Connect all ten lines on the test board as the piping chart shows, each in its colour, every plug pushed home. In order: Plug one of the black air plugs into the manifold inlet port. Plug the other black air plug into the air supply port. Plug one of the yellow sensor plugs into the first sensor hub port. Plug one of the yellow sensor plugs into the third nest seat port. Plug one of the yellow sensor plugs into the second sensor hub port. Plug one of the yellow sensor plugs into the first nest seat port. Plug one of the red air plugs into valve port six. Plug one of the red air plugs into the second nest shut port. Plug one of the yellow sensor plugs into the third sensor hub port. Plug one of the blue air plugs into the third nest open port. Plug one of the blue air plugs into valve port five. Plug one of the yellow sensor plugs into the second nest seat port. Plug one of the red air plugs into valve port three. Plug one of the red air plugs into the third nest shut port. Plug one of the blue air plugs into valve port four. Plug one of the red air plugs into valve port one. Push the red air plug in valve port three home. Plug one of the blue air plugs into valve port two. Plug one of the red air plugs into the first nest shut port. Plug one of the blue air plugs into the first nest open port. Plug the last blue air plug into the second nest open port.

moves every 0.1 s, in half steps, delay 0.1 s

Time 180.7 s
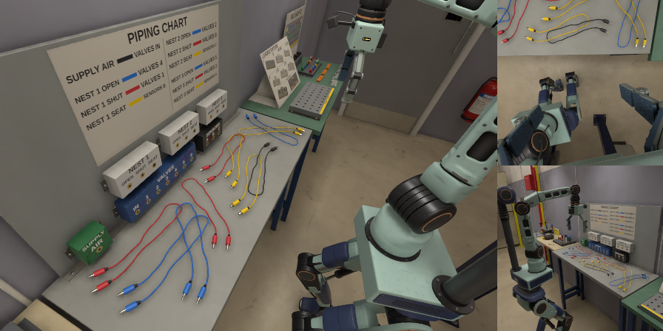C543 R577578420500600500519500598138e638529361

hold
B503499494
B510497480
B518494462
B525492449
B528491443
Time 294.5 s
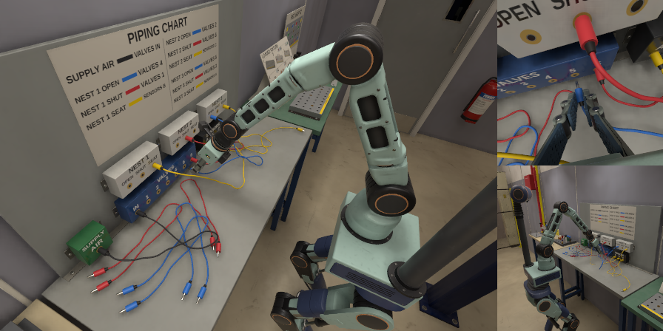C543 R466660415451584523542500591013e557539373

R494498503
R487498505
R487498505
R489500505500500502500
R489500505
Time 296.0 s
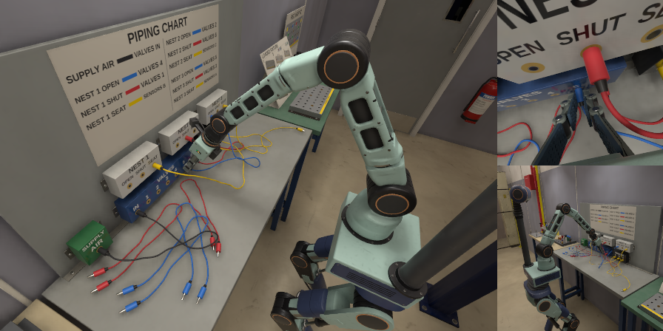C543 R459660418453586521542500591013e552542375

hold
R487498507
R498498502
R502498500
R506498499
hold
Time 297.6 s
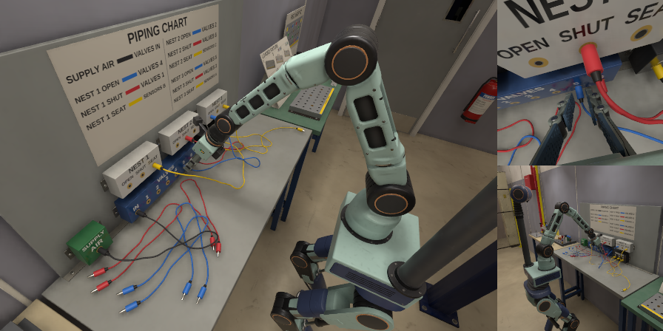C543 R461657418451584523542500591025e556539374

R548416476498512498500e568462444
R550416479498524498500e566468440
R550418479498536496500e565474448
R552418483498546496500e564478464
R557420491498556496500e560484480
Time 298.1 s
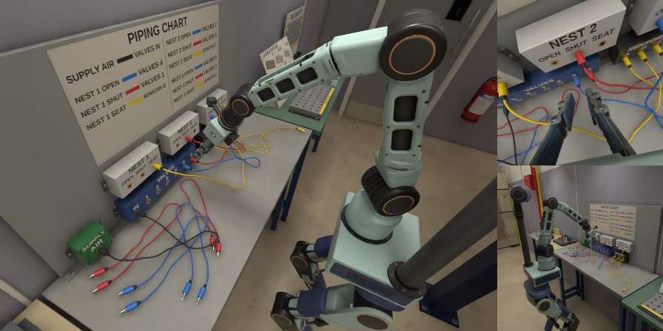C543 R475634411456585529556501583025e574529360

R564420498498566496500
R569432513496572496500
R572446527496576496500
R572464541496576496500
R575480553496576498500
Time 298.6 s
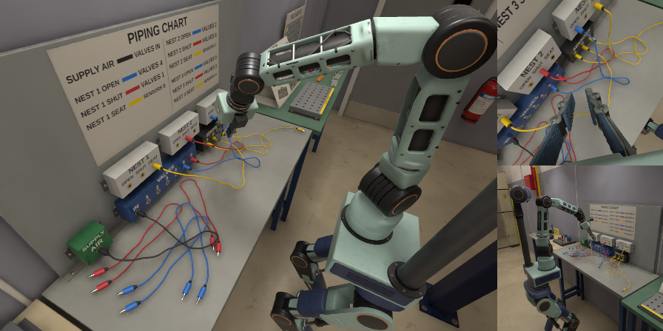C543 R493615412481587545593502536025e586527358

R572498563496574498500
R572508571496574498500
R569516575496572500500
R569522577496568502500
R571526581496566502500
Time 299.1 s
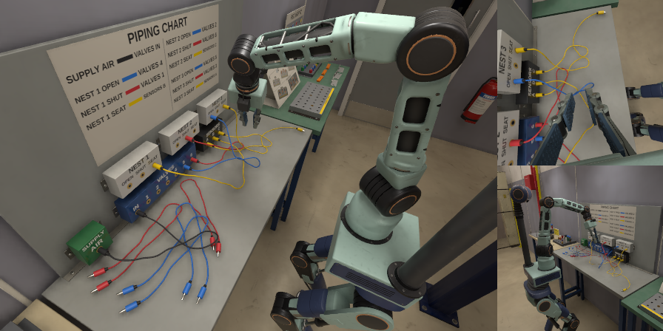C543 R511614428511589543596501473025e577529358

R567528583498564502500
R566532585498564502500
R566536585498564502500
R566538585500562504500
R566540587500560504500
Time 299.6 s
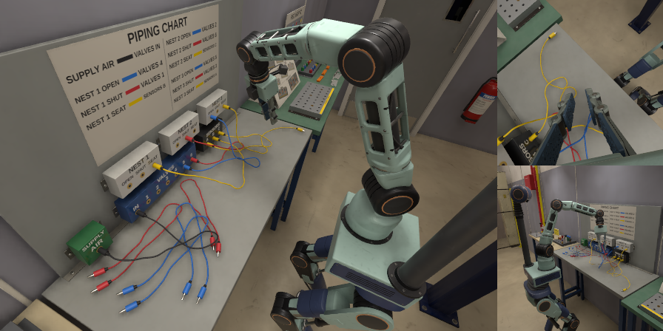C543 R532623453533591523556500417025e558537367

R564540586500556504500
R566542589500554504500
R568544589502552504500
R566546589502550504500
R564548588502550504500
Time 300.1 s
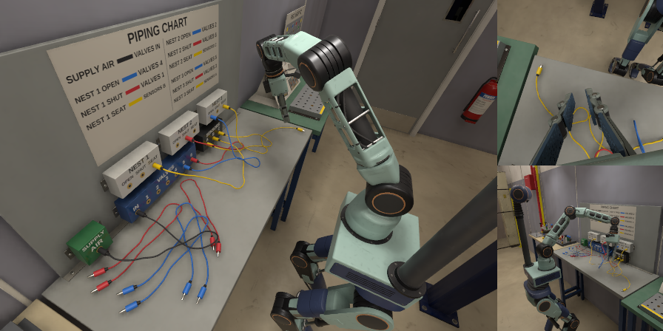C543 R551634477537593501504500400025e547552392

R564548590502546502500
R560546584504540502500
R555544577504534502500
R548540567502528502500
R539536556502520502500
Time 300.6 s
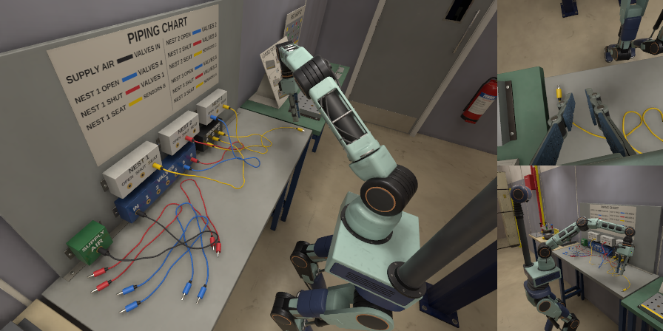C543 R568647500533594487463500407025e554573422

R532530547502512502500
R525526536
R516522526
R508516517
R505508509
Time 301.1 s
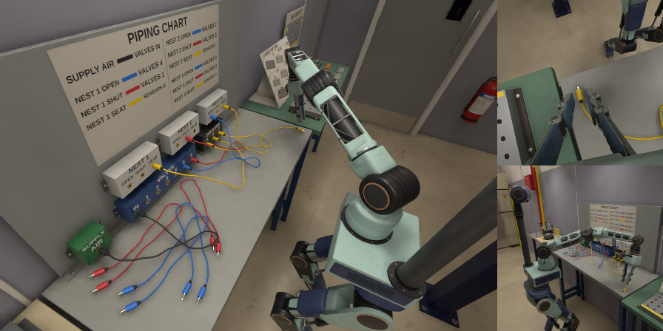C543 R577655511530594484453499412025e564586435

R502504502502500500500
hold
hold
R500518500
R500536498500502498500
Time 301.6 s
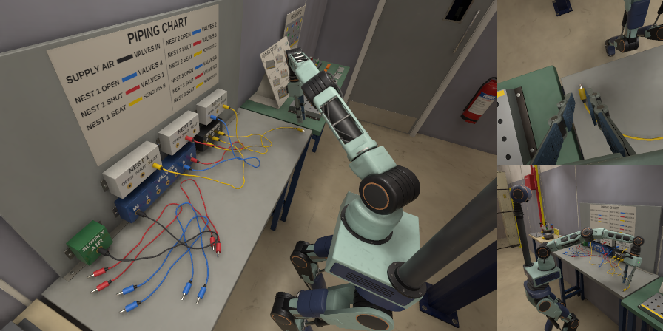C543 R577657513530594485453500411025e565587436

R498544498
R498540500
R500532500
R500524498
R500516500
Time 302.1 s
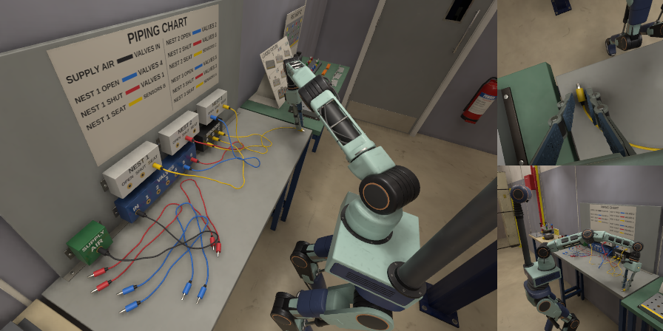C543 R577667512530594484453500412025e563590436

R500510500
hold
R500502500
R500500500500500500475
hold
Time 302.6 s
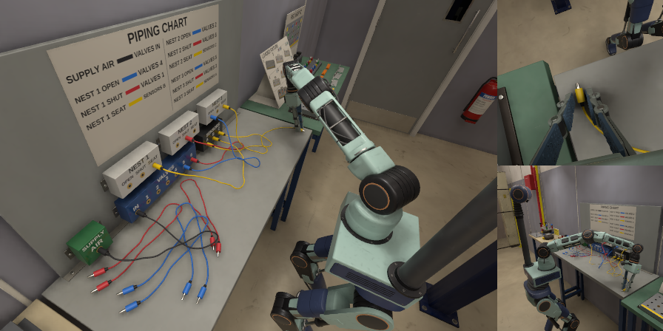C543 R577669512530594484453501412025e563591436

hold
hold
hold
hold
hold
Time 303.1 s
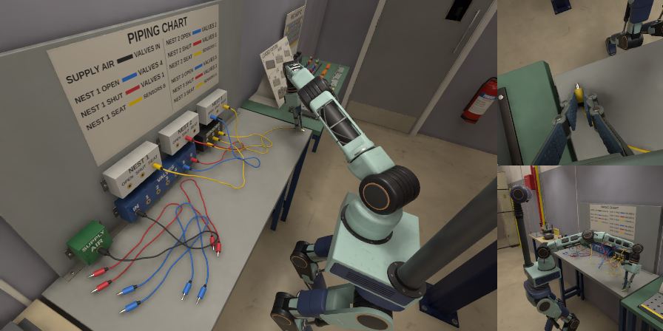C543 R577669512530594484453501412014e563591436

hold
R500486500
R498470498
R495452489
R492442479500496500500
R483444464500482500500
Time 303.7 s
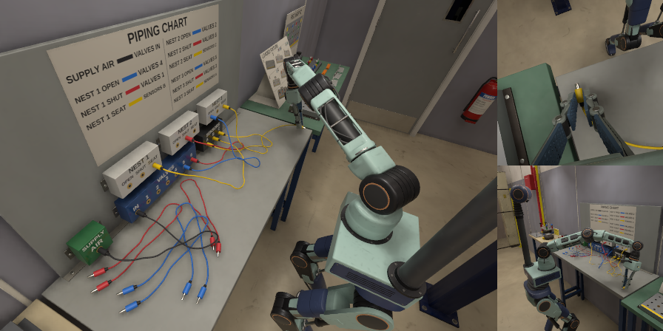C543 R577663511530594484453501412014e562588435

R477452450500466500500
R470454435500452498500e445412404
R463454424498440498500
R456456417498434498500
R456460417498432500500
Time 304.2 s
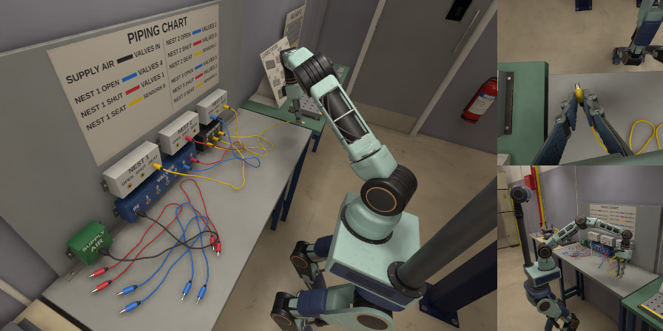C543 R570650497533594497487501401014e551565413

R455464421498432500500
R453466423498430500500
R451468427498432498500
R450470429498430498500
R448474431498430500500
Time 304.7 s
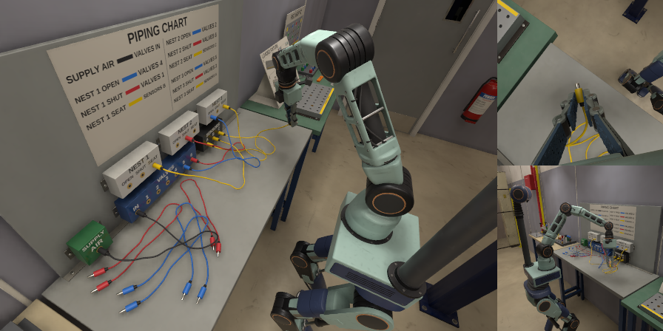C543 R558641477530594517545501411014e556541383

R446476433498430500500
R444476434498430500500
R442476434498430500500
R440478436498432500500
R436480436498430500500
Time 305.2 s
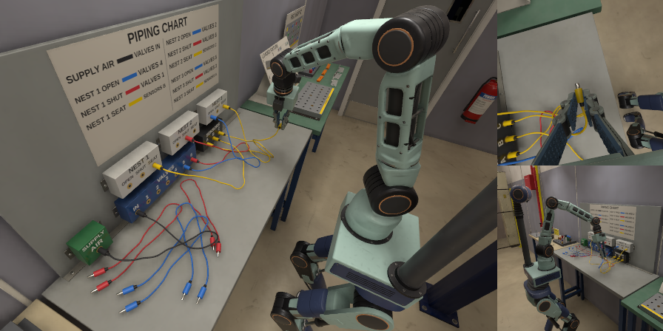C543 R541633456511594533594500466014e578529368

R433484439498430500500
R429484441498430500500
R425486447498432500500
R418490448498432500500
R414492454498434502500
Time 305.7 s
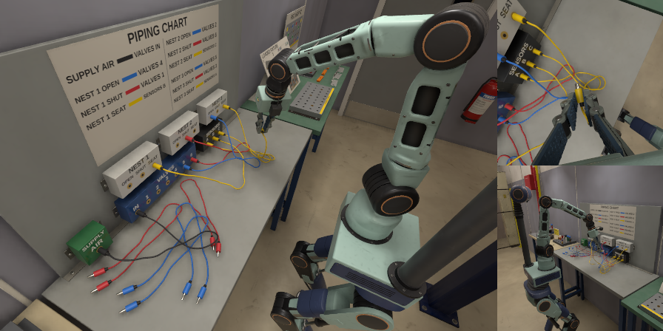C543 R522628440489594533595499533014e590526365

R407494459498434502500
R402500471500438502500
R403506483500444502500
R414508492500456502500
R426508501500466502500
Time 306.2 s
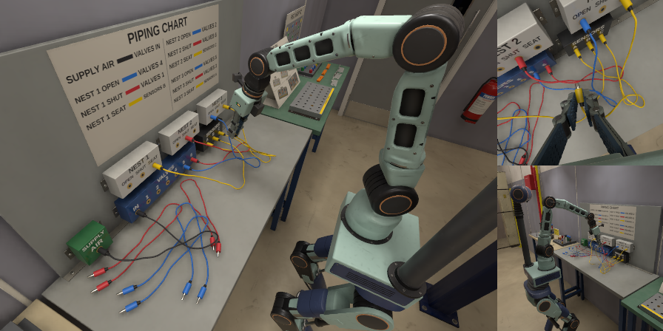C543 R496627430473594521560499580014e579528366

R437510506500476502500
R443512513500484500500
R451512513
R457510514
R469506513
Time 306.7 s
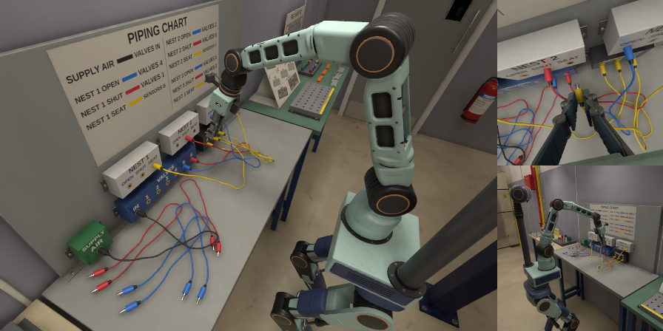C543 R478630432470594514542500591014e564534371

R477506510500500502500
R487504505
hold
hold
hold
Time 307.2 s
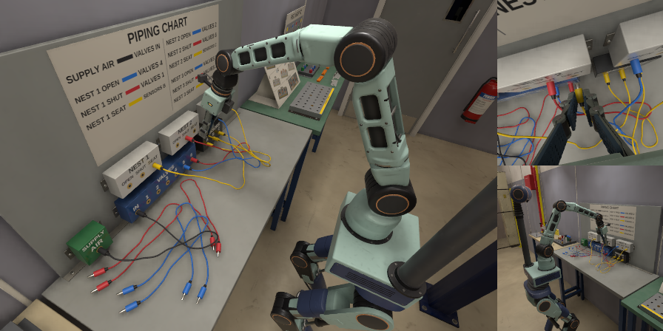C543 R473631434469594514542500591014e560537373

hold
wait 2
R494498501
R486498505
R485500507
R487500507
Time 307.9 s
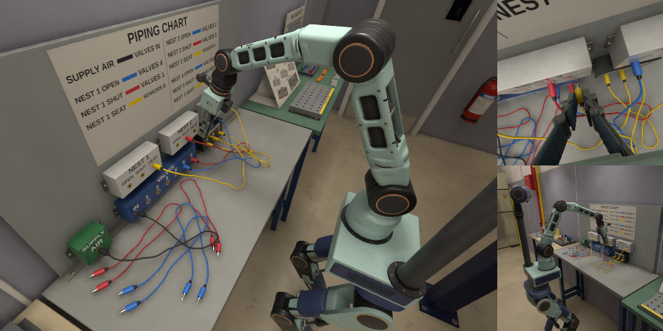C543 R472631434469594514542500591014e559538373

R489500505
R490500503
R486500505e486508497
R481500508
R477500510502500502500
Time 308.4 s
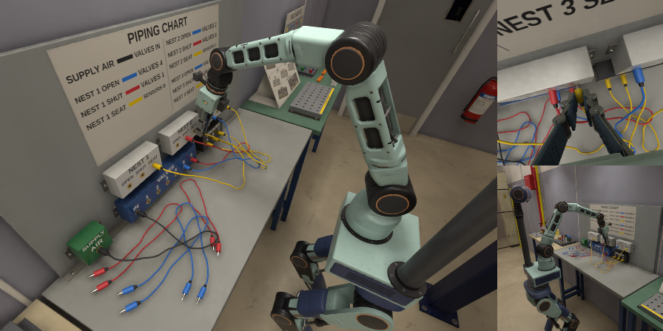C543 R469631436469594514542500591013e556539374

R475500510
R475500512
R481500508
R481498508
hold
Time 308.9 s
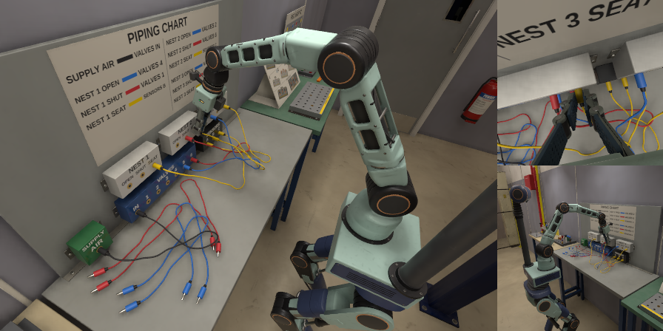C543 R467631437471595514542500591013e553542375

R489498505
R500498500
R504498498
R508498497
hold
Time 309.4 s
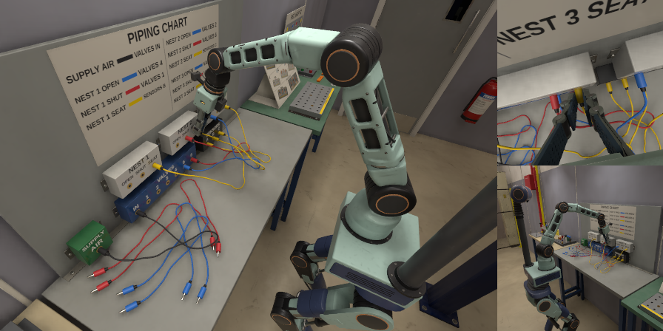C543 R467631437469594515542500591013e555540374

hold
R506498497498500498511
hold
R504498498
hold
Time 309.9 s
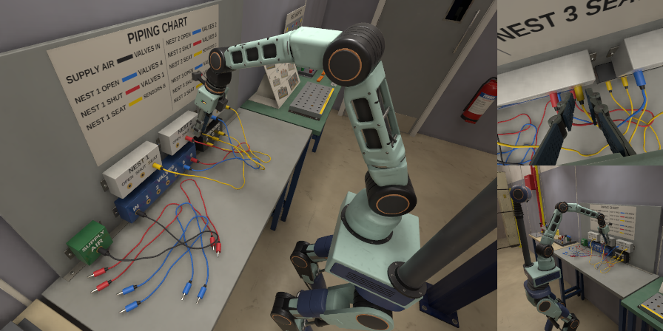C543 R468631436469594514542500591025e555540374

R502498500
R506486497
R517470492
R538462477
R558460465500496500500
R567468452502482502500
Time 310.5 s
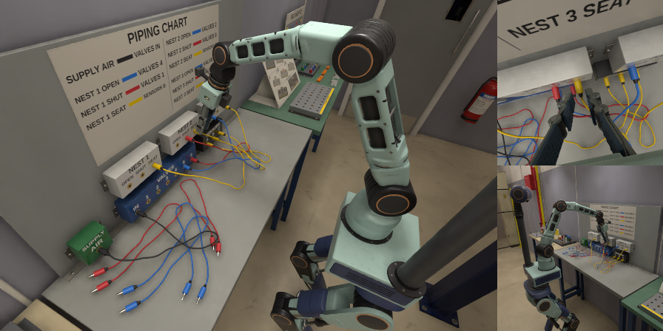C543 R471627435469594514542500591025e561536371

R566480438502466502500
R564490420500452504500
R555500407500442504500
R545510402500434504500
R535518401499430506500
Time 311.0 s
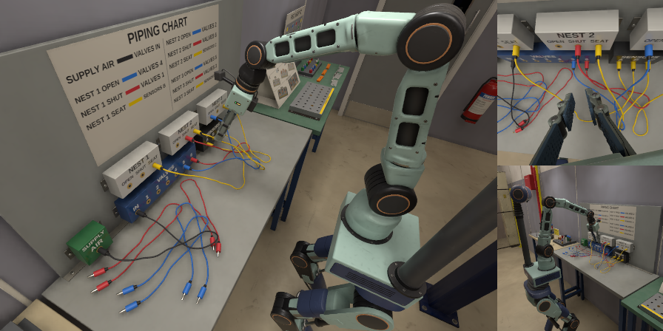C543 R488621418462592506514499599025e585527366

R525524406497430506500
R517528405496426504500
R511532407494426503500
R507538408493428505500
R502542410493426505500
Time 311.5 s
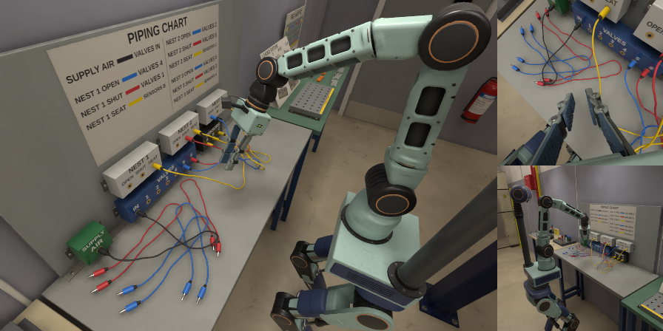C543 R496626391463590479449499586025e589526365

R500546412494426503500
R494548413494430503500
R492552415492432503500
R491554421492436501500e415532502
R490552433494446501500
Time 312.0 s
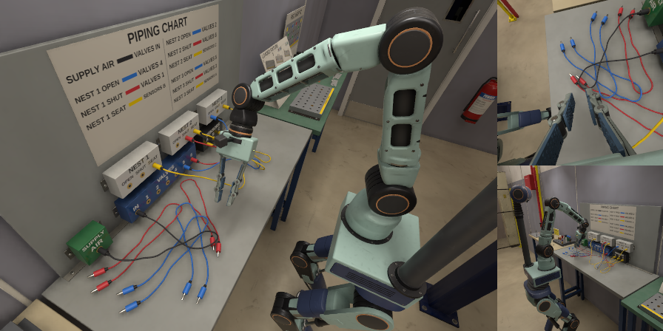C543 R495641364486587453404499528025e572531368

R491546445496460502500
R494538461498472500500
R494534473498482500500
R496530482498492500500
R497524490500496502500
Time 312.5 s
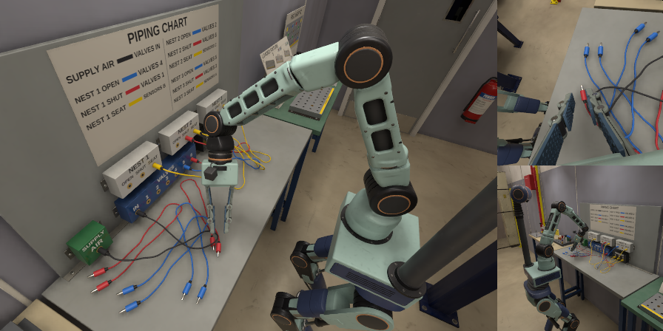C543 R493652350504585448400500493025e556538367

R498518496
hold
hold
R500500500
hold
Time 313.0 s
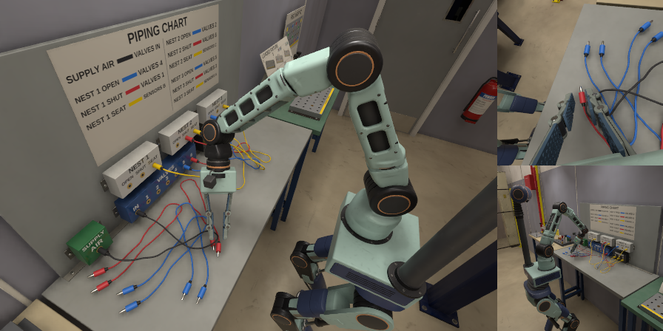C543 R492657348504585448400499490025e553540368

R500500498500502500497
R501502494
R501506486500504498500
R502508482
R504508482500504500500
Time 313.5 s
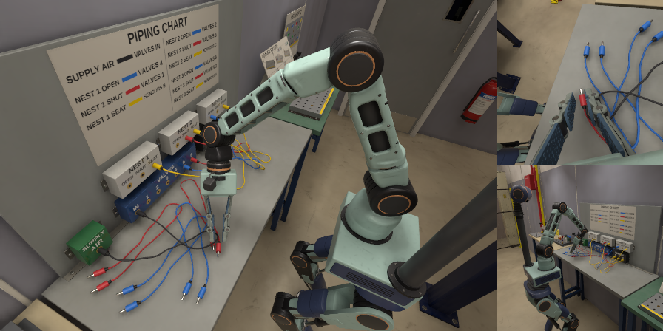C543 R492658347504585448400500492022e554540367

R503516484500506500500
R501526484
R502532482498504500500
R503534484
R503532492500502500500
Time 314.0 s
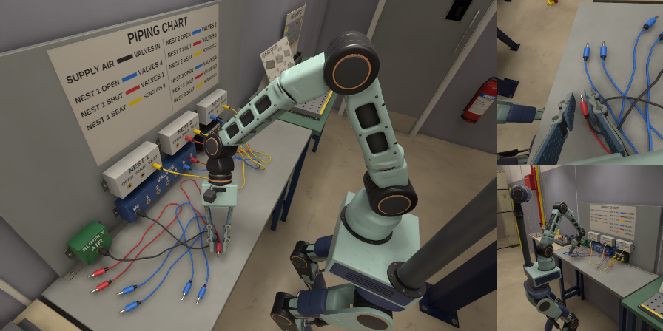C543 R493664341502585447400500496022e552541366

R500524498
R500516500
R500508502
R499504506
R499502510
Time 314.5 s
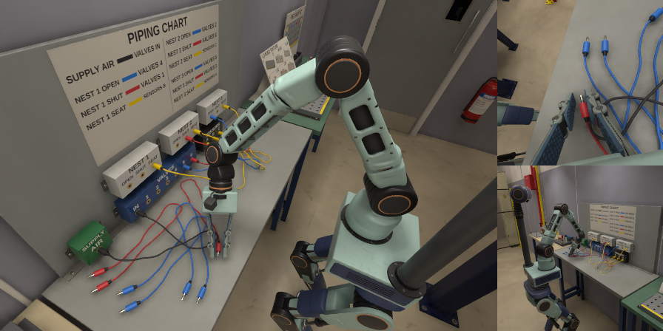C543 R493669341502585447400500497022e548543367

R499500512
R499500514
R501500514
R501500514
R499500514
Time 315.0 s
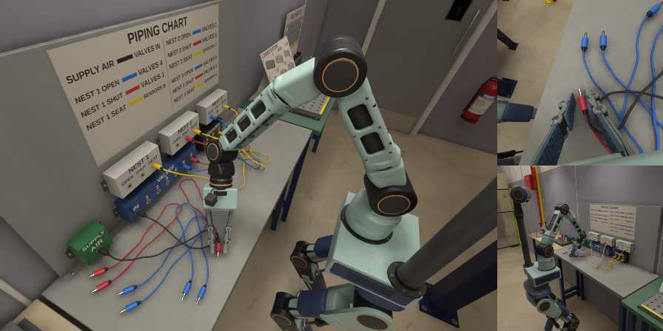C543 R493669344502585447400500497022e548544369

R499500514
R499500514
R499500512
hold
hold
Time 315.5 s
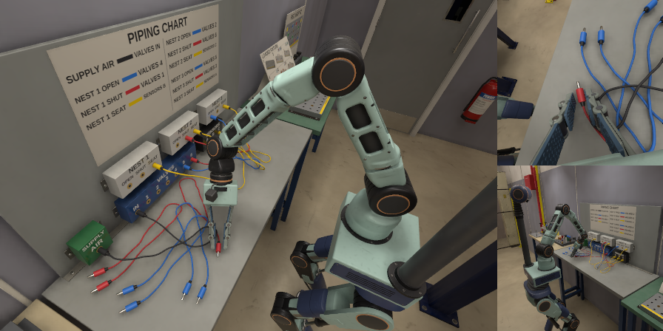C543 R493669348502585447400500497022e548544370

hold
hold
hold
hold
hold
hold
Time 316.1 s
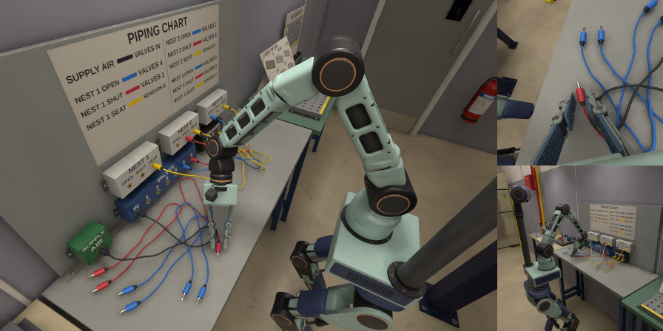C543 R493669348502585447400500497022e548544370

R500500500500500502500
R498500502500500502478
hold
hold
hold
